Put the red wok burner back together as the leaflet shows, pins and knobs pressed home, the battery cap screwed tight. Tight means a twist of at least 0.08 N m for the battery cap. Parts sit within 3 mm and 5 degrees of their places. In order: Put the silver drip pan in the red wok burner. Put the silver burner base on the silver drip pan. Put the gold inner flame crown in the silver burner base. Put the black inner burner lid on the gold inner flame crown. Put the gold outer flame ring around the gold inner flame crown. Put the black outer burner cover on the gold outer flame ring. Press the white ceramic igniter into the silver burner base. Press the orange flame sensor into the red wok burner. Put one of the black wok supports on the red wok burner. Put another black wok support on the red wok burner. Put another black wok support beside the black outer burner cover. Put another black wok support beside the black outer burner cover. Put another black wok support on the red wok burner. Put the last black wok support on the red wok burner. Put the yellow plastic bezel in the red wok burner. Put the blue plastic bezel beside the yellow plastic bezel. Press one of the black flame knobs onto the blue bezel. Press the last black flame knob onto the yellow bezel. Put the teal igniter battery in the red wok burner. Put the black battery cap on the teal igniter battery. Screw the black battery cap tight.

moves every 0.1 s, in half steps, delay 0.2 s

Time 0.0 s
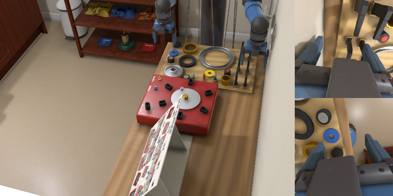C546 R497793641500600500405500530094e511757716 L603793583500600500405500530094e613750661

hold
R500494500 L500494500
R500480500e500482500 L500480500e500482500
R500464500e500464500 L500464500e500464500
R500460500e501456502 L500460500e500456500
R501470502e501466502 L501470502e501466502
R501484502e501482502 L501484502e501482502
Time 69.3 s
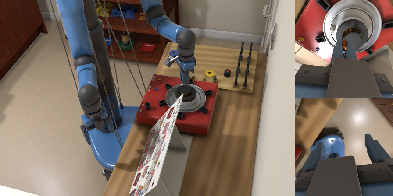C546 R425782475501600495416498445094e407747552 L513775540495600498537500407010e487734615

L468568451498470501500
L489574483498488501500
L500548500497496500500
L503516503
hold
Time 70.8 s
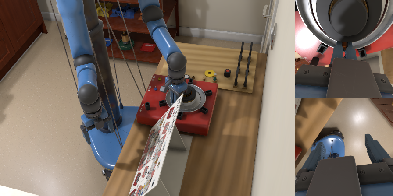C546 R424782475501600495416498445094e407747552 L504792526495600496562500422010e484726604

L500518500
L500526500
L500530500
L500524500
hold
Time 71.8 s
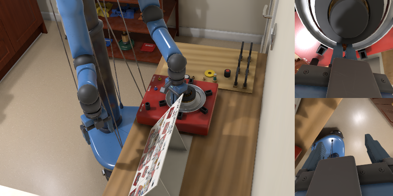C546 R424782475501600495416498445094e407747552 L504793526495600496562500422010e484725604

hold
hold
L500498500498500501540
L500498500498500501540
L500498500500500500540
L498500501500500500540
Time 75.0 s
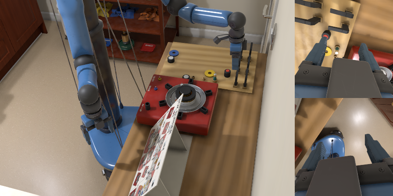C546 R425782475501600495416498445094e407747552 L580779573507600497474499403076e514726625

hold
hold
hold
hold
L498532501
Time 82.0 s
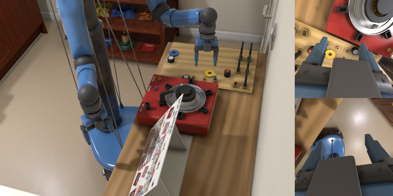C546 R424782475501600495416498445094e407747552 L542770563495598479400496504074e495740632

L602538572492514499500
L601540570492516499500
L602540569492516496500
L598540567492514496500
L581542555493512498500
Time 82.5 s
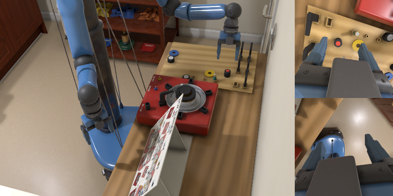C546 R425782475501600495416498445094e407747552 L573781585491595471402497521074e507737639

L558542540496510498500
L530526522497504497500
L509508505499500498500
hold
hold
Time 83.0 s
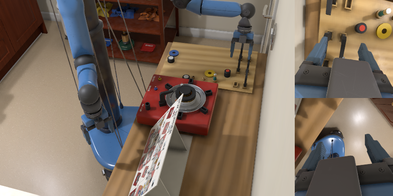C546 R425782475501600495416498445094e407747552 L590791596490594467404500529074e521729643

hold
hold
L500500500500500500460
L500500500500500500460
L500498500500500500460
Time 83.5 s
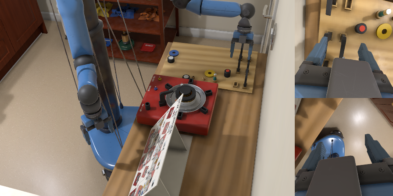C546 R425782475501600495416498445094e407747552 L589791596490594467404500529074e521729643

hold
hold
L498500501500500500469
hold
hold
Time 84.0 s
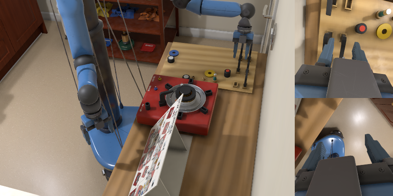C546 R425782475501600495416498445094e407747552 L589790596490594467404500529037e521729643

L500512497
L498532491
L496544488500502500500
L495546491
L498542491
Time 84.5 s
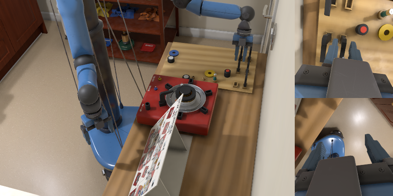C546 R425782475501600495416498445094e407747552 L589795595490594467404500529028e521729643

L499536493
L499524496
L499510498
hold
hold
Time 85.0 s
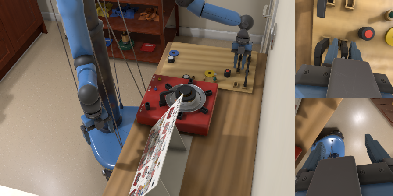C546 R425782475501600495416498445094e407747552 L589805593489594467405500530028e524726641

hold
L498500501500500500472
hold
hold
hold
hold
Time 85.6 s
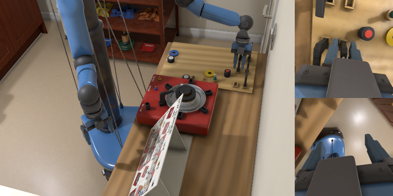C546 R425782475501600495416498445094e407747552 L588805593489594467405500530028e524726641

hold
L500494500
L500470500
L499444496
L484432477502492499500
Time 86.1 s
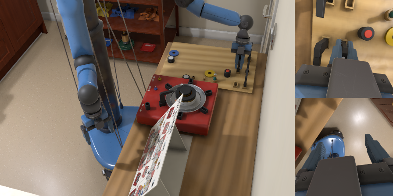C546 R425782475501600495416498445094e407747552 L588804593489594468405500530014e523726641

L465430454503482500500
L451434429503472500500
L442440413506468501500
L436450405506464501500
L434460402503462500500
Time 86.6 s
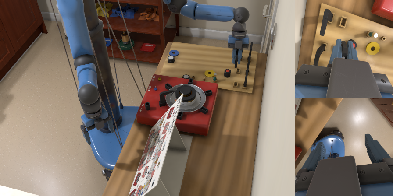C546 R425782475501600495416498445094e407747552 L580786581495595469401500514014e514733639

L432476400500460500500
L433488398500460500500
L430494397500460500500
L430496397499460498500
L430498395497458497500
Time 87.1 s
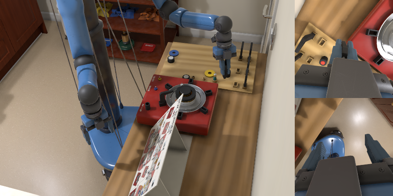C546 R425782475501600495416498445094e407747552 L562779553507596472403500478014e503734628

L430498395496458498500
L430500397494460499500
L434504402494462499500
L447520425496470498500
L467536452496480498500
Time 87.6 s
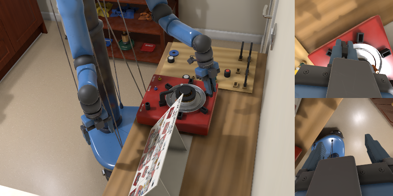C546 R425782475501600495416498445094e407747552 L545779527518595474416501445014e495729612

L485528479497490500500
L497508497
hold
hold
hold
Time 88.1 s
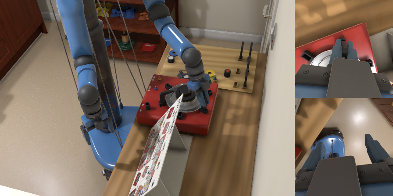C546 R425782475501600495416498445094e407747552 L536785515523594475426500432014e491723603

hold
L500512500
L500524500
L503526500
L501524502
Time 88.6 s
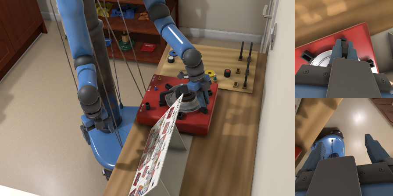C546 R424782475501600495416498445094e407747552 L536787515523594475426500432014e492722603

L500514500
L500504500
hold
hold
hold
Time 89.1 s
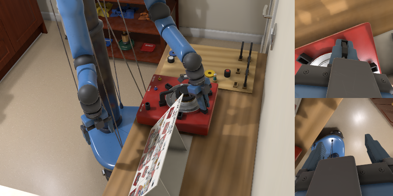C546 R425782475501600495416498445094e407747552 L537791515523594475426500432014e492721602

hold
L498502501500500500540
L498502501500500500540
L500502500500500500540
L500502500500500500540
L500500500500500500540
L500498500500500500540
L498498501500500500528
